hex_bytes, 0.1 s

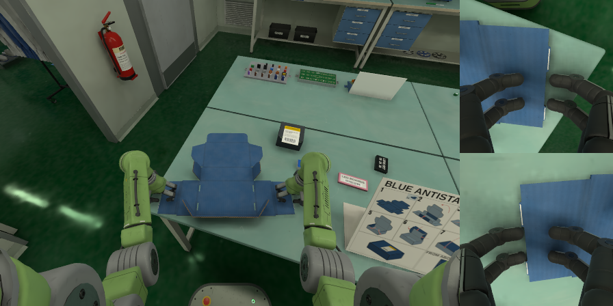R 245 777 372, -13 99 1, -99 -13 1, 29, tips 19 -22 130, 18 23 131, -18 23 130, -18 -22 130. L -277 777 377, 13 99 0, -99 13 1, 30, tips 19 23 130, 18 -23 131, -18 -23 131, -18 22 130. Base. Head 0 52. Camera 1607, 0 78 62, 100 0 0

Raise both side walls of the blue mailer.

7FB8238077F97FC7E5C277F37F980E8008008008008008008008008008017D97FB800800800C15800800800800800800800800800800800800800800800800800
